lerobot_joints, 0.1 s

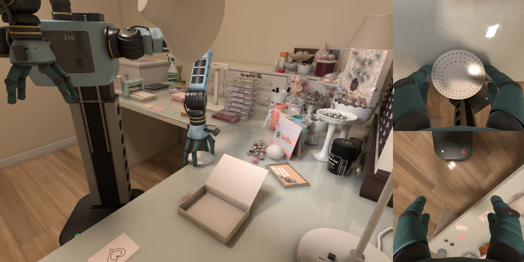R joints 102 5 -84 87 101 -98 -7, 407 63 287, 0 0 -100, 0 100 0, 112, tips 19 -66 131, 19 66 131, -19 66 131, -19 -66 131. L joints 63 107 -103 119 -111 50 -25, 274 488 11, 7 8 -99, 71 -71 0, 93, tips 19 55 131, 19 -55 131, -19 -66 131, -19 66 131. Torso joints 675. Camera 981 390 435, -91 10 -41, 11 99 1
{"right_j1.pos": 101.7, "right_j2.pos": 5.2, "right_j3.pos": -83.9, "right_j4.pos": 86.5, "right_j5.pos": 101.3, "right_j6.pos": -97.8, "right_j7.pos": -7.3, "right_grip.pos": 100, "right_thumb_x.pos": 18.6, "right_thumb_y.pos": -65.8, "right_thumb_z.pos": 131.2, "right_index_x.pos": 18.6, "right_index_y.pos": 65.7, "right_index_z.pos": 131.2, "right_middle_x.pos": -18.6, "right_middle_y.pos": 65.7, "right_middle_z.pos": 131.2, "right_ring_x.pos": -18.6, "right_ring_y.pos": -65.7, "right_ring_z.pos": 131.2, "left_j1.pos": 63.4, "left_j2.pos": 106.9, "left_j3.pos": -103.1, "left_j4.pos": 118.7, "left_j5.pos": -110.6, "left_j6.pos": 49.9, "left_j7.pos": -25.1, "left_grip.pos": 84, "left_thumb_x.pos": 18.7, "left_thumb_y.pos": 54.5, "left_thumb_z.pos": 131.1, "left_index_x.pos": 18.6, "left_index_y.pos": -55.0, "left_index_z.pos": 131.1, "left_middle_x.pos": -18.6, "left_middle_y.pos": -66.4, "left_middle_z.pos": 130.9, "left_ring_x.pos": -18.6, "left_ring_y.pos": 66.1, "left_ring_z.pos": 131.0, "t1.pos": 675.2}

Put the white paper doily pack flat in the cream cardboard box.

{"right_j1.pos": 101.7, "right_j2.pos": 5.2, "right_j3.pos": -83.9, "right_j4.pos": 86.4, "right_j5.pos": 101.3, "right_j6.pos": -97.7, "right_j7.pos": -7.4, "right_grip.pos": 100, "right_thumb_x.pos": 18.6, "right_thumb_y.pos": -65.8, "right_thumb_z.pos": 131.2, "right_index_x.pos": 18.6, "right_index_y.pos": 65.7, "right_index_z.pos": 131.2, "right_middle_x.pos": -18.6, "right_middle_y.pos": 65.7, "right_middle_z.pos": 131.2, "right_ring_x.pos": -18.6, "right_ring_y.pos": -65.7, "right_ring_z.pos": 131.2, "left_j1.pos": 62.8, "left_j2.pos": 107.4, "left_j3.pos": -104.1, "left_j4.pos": 120.7, "left_j5.pos": -116.3, "left_j6.pos": 48.1, "left_j7.pos": -20.5, "left_grip.pos": 83, "left_thumb_x.pos": 18.6, "left_thumb_y.pos": 54.5, "left_thumb_z.pos": 131.3, "left_index_x.pos": 18.6, "left_index_y.pos": -54.7, "left_index_z.pos": 131.3, "left_middle_x.pos": -18.6, "left_middle_y.pos": -66.2, "left_middle_z.pos": 131.0, "left_ring_x.pos": -18.6, "left_ring_y.pos": 66.1, "left_ring_z.pos": 131.0, "t1.pos": 675.1}
